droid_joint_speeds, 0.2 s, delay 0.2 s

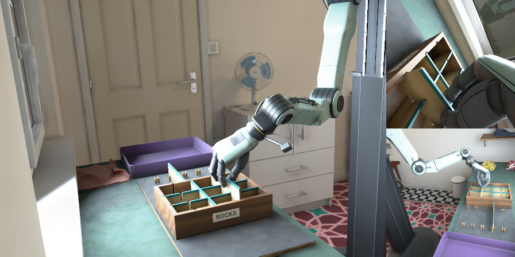R joints -30 15 88 -38 -75 20, 637 171 112, 7 -42 -90, 100 5 6, 0, tips 20 45 148, 31 63 150, 7 64 149, -14 52 68. Torso joints 729. Base. Camera 1030 1131 525, -29 -93 -23, -95 32 -7

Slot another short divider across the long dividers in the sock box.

[0.00, 0.00, -0.17, -0.03, 0.13, 0.11, 1.00, 0.005, 0.004, -0.002, 0.000, 0.000, 0.000, 0.000, 0.000, 0.000, 0.000, 0.000, 0.000, 0.000, 0.000, 0.000, 0.00]
